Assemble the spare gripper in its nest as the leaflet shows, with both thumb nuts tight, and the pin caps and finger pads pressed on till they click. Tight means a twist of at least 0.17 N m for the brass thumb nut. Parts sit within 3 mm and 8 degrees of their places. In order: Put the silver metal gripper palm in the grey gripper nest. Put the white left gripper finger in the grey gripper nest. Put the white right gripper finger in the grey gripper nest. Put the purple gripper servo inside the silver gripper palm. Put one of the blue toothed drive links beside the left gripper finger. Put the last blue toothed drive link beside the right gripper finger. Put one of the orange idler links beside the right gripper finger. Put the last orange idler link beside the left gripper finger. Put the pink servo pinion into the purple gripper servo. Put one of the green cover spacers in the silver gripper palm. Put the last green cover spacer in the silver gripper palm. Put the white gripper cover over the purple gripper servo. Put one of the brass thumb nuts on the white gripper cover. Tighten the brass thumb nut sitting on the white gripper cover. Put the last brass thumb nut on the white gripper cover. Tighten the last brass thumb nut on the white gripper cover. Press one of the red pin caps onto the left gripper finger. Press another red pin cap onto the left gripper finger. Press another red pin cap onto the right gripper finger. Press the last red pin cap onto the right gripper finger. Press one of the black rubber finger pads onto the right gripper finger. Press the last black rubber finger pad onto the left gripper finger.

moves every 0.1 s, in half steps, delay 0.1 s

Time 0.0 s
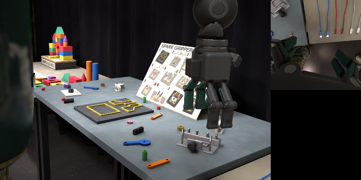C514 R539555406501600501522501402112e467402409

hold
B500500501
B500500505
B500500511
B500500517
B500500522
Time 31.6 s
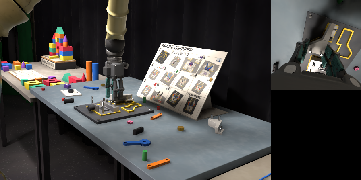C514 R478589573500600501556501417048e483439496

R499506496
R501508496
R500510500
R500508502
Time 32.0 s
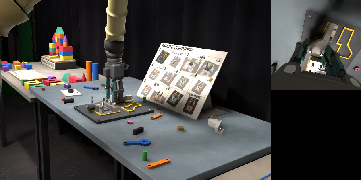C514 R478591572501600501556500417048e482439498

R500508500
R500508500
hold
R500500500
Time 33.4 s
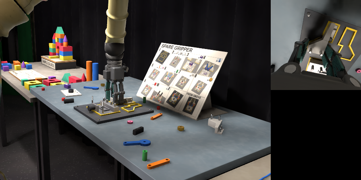C514 R478593572501600501556500417053e482440499

R504454499e501482464
R512432492500498500500e499472447
R534428480500494500500e509476426
R568444462500488500500e529496410
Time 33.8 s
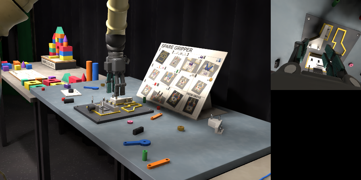C514 R480582571501600501557500418053e482436492

R597470449500486500503e540516406
R610490443498484500500e545530411
R610498443498484500504
R606500442498484500500
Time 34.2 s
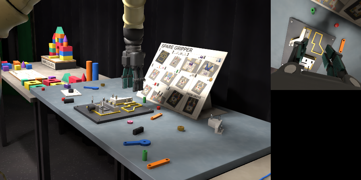C514 R501576560501600501566500424057e490438472

R607500438500482500500e532536425
R611500439500482498500e532542425
R613502439498484498503e529542432
R608500442498484498500e523540441
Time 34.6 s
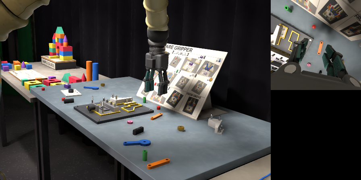C514 R525576547500600501575500434060e498447455

R606498444500484498500e520538447
R606498442500484498500e519538453
R610500441498484498503e518540459
R610500443498484498500e517542464
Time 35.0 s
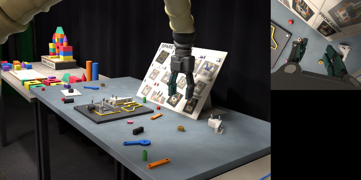C514 R549575534500600501582500443063e503456442

R605500446498484500500e515540472
R597504449500484498500e516538481
R581514458500486498500e514536488
R556530470498492498500e514534501
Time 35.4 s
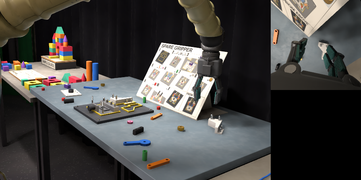C514 R572576522500600501589500454063e506465435

R533534486498496498500
R513526496
R500514500
hold
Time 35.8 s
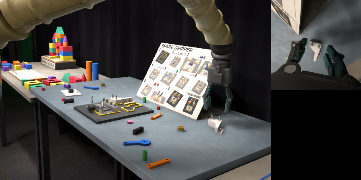C514 R578583519501600501590500457063e509471436

R497500504
hold
hold
hold
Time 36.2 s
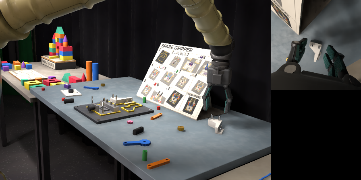C514 R578583519501600501590499456063e509471436

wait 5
R498498502
hold
hold
hold
R498510500
R496522497
R496530497500500502500
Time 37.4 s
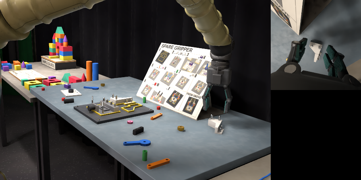C514 R578584519501600501590499456063e509471436

R498534498
R498536500
R498534498
R498526502
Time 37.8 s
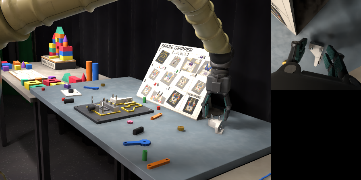C514 R577591519500600500590500457063e510475438

R500518502
hold
hold
R498498502502500500492
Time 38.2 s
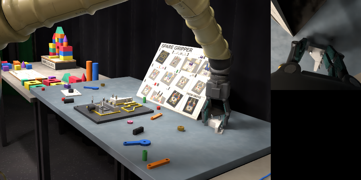C514 R577596519500600500590500456063e511476439

hold
R498500500500500500500
Re501504494
hold
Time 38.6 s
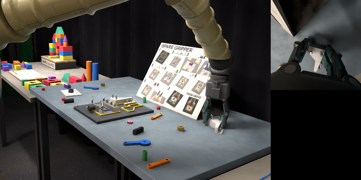C514 R577596519500600501590501456055e511477439

hold
hold
R500498500500500500460
R500498500500500500460
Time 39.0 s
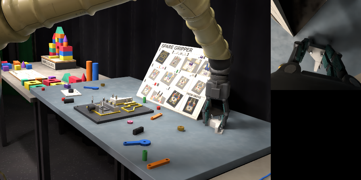C514 R577596519500600501590500456055e511477438

R498498500500500500460
R498500502500500500490
R500500502500500500490
R500500502500500500490
hold
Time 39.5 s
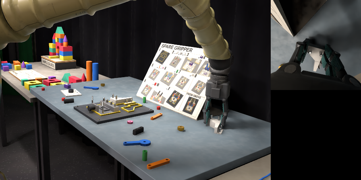C514 R577596519500600501590500456048e511477438

hold
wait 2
R498482500
R498462500
R498428502500498500500
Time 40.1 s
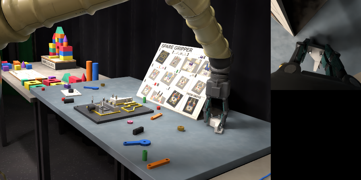C514 R577594519500600501590501456048e511477438

R491402504500494500500e482460476
R469400513500474500500e479460470
R445418521498452500500e481466472
R428450528498436500500
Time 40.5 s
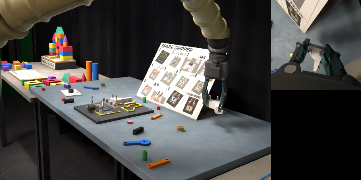C514 R573575520500600502595500469048e507469433

R419478530500430502500
R419496530500428502500
R419498532500428500500e500502490
R417498534500428500500e501506492
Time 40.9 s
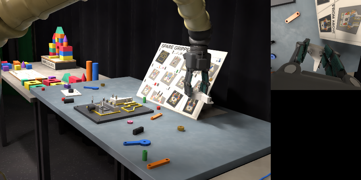C514 R556571526500600501598499521048e505465429

R417498532500428502500e500502498
R419498532500428502500e500500502
R419498534500428500500e501500506
R417498534500428500500e503500509
